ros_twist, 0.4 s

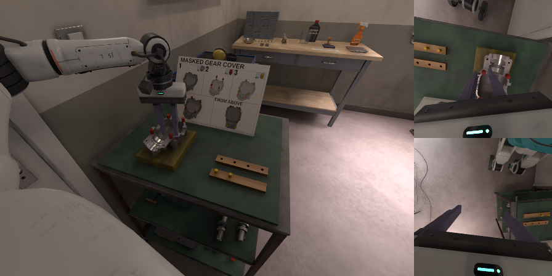R 401 -263 1172, 0 0 -100, 0 100 0, 128. L 445 410 999, 0 0 -100, -53 85 0, 32. Base. Head 34 41. Camera 140 48 1358, 63 43 -65, 56 -83 0

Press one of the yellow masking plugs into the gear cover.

right_twist: {linear: {x: 0.000, y: 0.000, z: 0.000}, angular: {x: 0.00, y: 0.00, z: 0.00}}
right_gripper: {position: 0.128}
left_twist: {linear: {x: 0.010, y: -0.150, z: 0.058}, angular: {x: 0.00, y: 0.00, z: 0.00}}
left_gripper: {position: 0.032}
cmd_vel: {linear: {x: 0.000, y: 0.000}, angular: {z: 0.000}}
head: {pan: 0.00, tilt: 0.00}
